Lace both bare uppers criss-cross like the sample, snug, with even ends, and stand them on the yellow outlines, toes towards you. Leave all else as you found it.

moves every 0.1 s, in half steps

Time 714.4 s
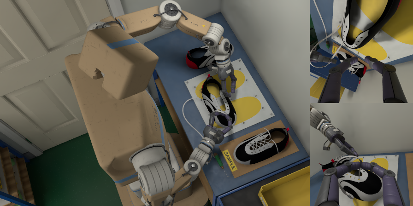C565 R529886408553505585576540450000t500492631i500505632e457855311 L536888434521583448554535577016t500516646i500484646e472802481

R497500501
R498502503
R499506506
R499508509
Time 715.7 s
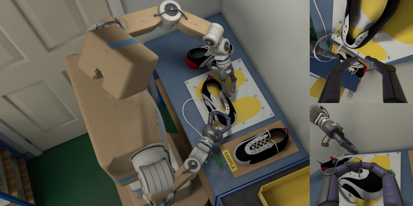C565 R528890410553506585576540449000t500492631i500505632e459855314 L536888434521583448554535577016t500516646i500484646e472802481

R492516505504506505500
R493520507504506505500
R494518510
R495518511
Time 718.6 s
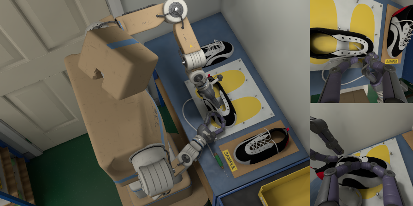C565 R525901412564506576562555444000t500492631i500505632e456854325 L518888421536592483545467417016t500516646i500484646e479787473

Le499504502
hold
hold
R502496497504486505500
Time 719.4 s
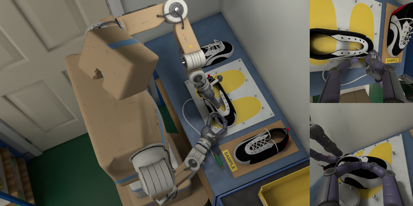C565 R526901412554506584565559453000t500492631i500505632e462854321 L518888421536592483544467417016t500516646i500484646e479787473

hold
hold
hold
L509506512478504505500t500502500i500498500
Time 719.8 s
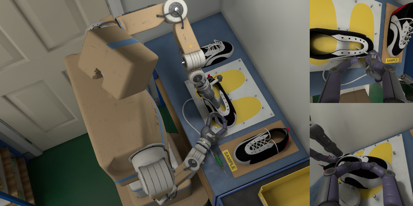C565 R525901412554506584565559453000t500492631i500505632e462854321 L518888421535592481544466417016t500516646i500484646e479787473

L520512529457512509500e446548584
R497498501 L529518541452526513500
L533518539458540512500
L526510523473536507500
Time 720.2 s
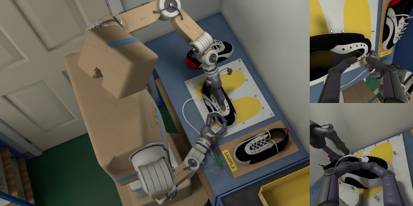C565 R525901412554506584565559453000t500492631i500505632e461854320 L524892427519584449532445423020t500518646i500482646e471795484

R500496496500500500500 L513502510486522503500
L502498501495510501500
hold
L498498499
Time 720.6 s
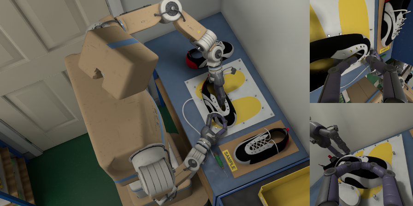C565 R525900412554506584565559453000t500492631i500505632e461854320 L525892428515582444527443423020t500518646i500482646e472797482

hold
R498498499 L499500497500498500500
L498510496493492500500
L495522497484482500500
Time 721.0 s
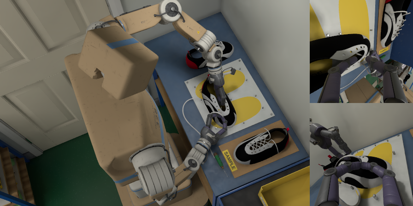C565 R525901412554506584565559453000t500492631i500505632e461854320 L525893428516581443529441424020t500518646i500482646e472799482

L493532496478474498500
L493538496475472499500
L494540494477474500500
L495536492482480498500
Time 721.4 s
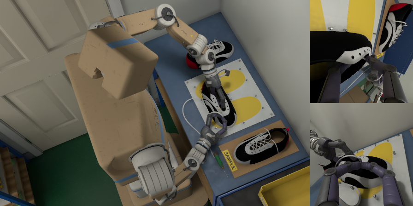C565 R525901412554506584565559453000t500492631i500505632e461855320 L524902427528570434543430443020t500518646i500482646e465811485

L499524490489488498500
L500514488
L503508488
L502504489
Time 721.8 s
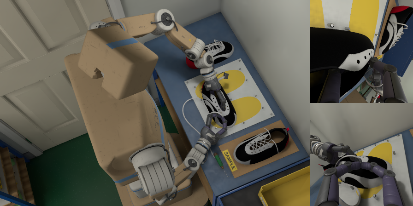C565 R525901412554506584565559453000t500492631i500505632e461854320 L525905425531568433544427447020t500518646i500482646e463816483

L500502493498500503500
L497500498496500507500
L498498499496500507500
Lt500494500i500505500
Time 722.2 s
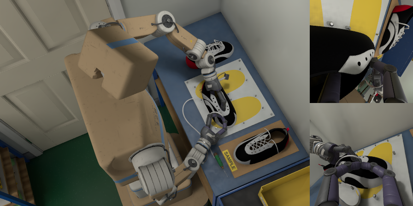C565 R525901412554506584565559453000t500492631i500505632e461854320 L525905424528567431547428449019t500518646i500482646e464817481

hold
Lt500494500
Lt500494500i500505500
Lt500494500i500505500
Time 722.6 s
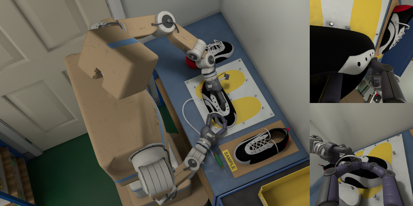C565 R525901412554506584565559453000t500492631i500505632e461854320 L525905424528567431547428449006t500510646i500488647e464817481

Lt500494500i500505500
Lt500494500i500505500
Lt500494500i500505500
Lt500493499i500506499
Lt500497498i500508499
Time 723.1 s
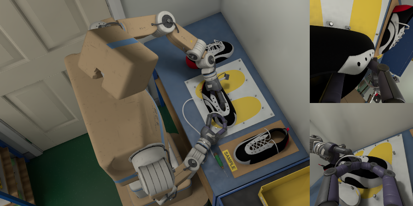C565 R525901412554506584565559453000t500492631i500505632e461854320 L525905424528567431547428449000t500507648i500491648e464817481

Lt500494497i500506497
Lt500489495i500512495
Lt500485493i500516492
Lt500484493i500519491
Lt500485493
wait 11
Rt500506496i500491494
Rt500500497i500499496
Rt500493499i500509498
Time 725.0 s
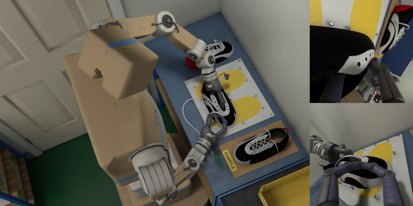C565 R525901412554506584565559453000t500491630i500505631e461854320 L525905424528567431547428449000t500506647i500491648e464817481

Rt500491499i500512499
Rt500491500i500512500
Rt500496500i500507500
Ri500502500
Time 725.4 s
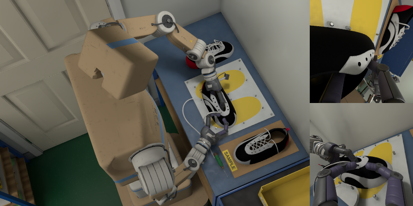C565 R525901412554506584565559453019t500482630i500517630e461854320 L525906424528567431547428449000t500505647i500491648e464817481

hold
R498496496
R494496491
R487494483498498499500
